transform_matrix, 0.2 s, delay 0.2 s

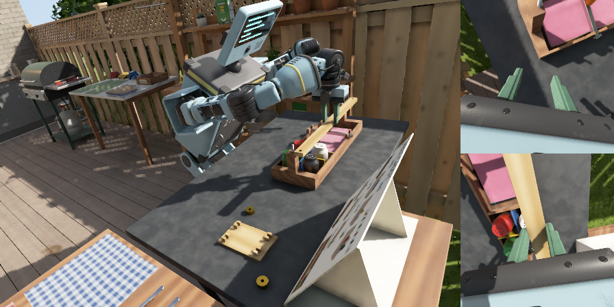R 592 -53 994, 0 0 -100, 100 1 0, 29. L 391 328 972, 35 -24 -91, -57 -82 0, 50. Base. Camera 966 -983 1425, -61 64 -47, 77 62 -17
right matrix: -0.006 1.000 0.004 0.592 1.000 0.006 0.001 -0.053 0.001 0.004 -1.000 0.994; gripper: 0.029
left matrix: 0.747 -0.566 0.348 0.391 -0.514 -0.824 -0.239 0.328 0.422 0.000 -0.907 0.972; gripper: 0.050
base: 0.000 0.000 0.000

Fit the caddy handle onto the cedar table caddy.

right matrix: -0.008 1.000 0.001 0.546 1.000 0.008 0.002 -0.002 0.002 0.001 -1.000 0.994; gripper: 0.000
left matrix: 0.747 -0.567 0.347 0.391 -0.514 -0.824 -0.239 0.328 0.421 0.000 -0.907 0.972
